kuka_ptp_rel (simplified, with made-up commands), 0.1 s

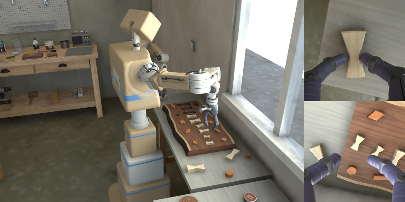R joints 119 66 -122 123 -79 7 46, 301 -403 167, 0 0 -100, -14 99 0, 40, tips 0 -29 146, 0 28 146. L joints 92 53 -125 119 -60 -15 -104, 284 340 32, 0 0 -100, 25 -97 0, 19, tips 0 17 146, 0 -18 147. Torso joints 599. Base. Camera -384 -1566 996, 26 85 -45, 95 -31 -4

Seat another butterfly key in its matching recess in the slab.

R: GRIP(39.9)
L: PTP_REL {A1 -0.16, A2 0.12, A3 -0.07, A4 -0.09, A5 0.18, A6 -0.13, A7 -0.25}
L: GRIP(0.0)
L: SET_thumb({thumb_x 0.0, thumb_y -1.6, thumb_z 0.0})
L: SET_index({index_x 0.0, index_y 1.1, index_z 0.0})
